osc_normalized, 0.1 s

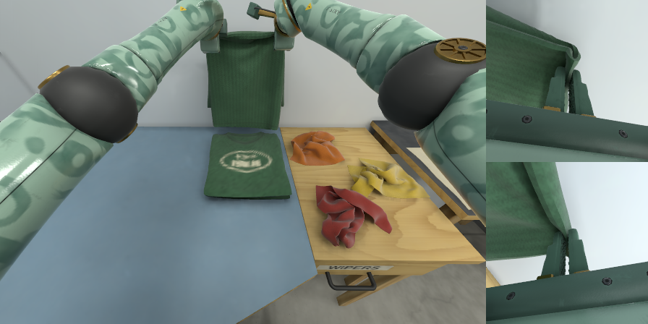R 853 -108 1208, 95 -1 -31, 31 1 95, 6. L 852 88 1201, 95 1 -32, 32 -1 95, 7. Base. Head 0 43. Camera 185 0 1294, 73 0 -68, 0 -100 0

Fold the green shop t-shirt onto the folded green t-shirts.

[-0.012, 0.003, -0.034, 0.000, 0.000, 0.000, 0.90, -0.012, 0.000, -0.031, 0.000, 0.000, 0.000, 0.92, 0.000, 0.000, 0.000, 0.000, 0.000]
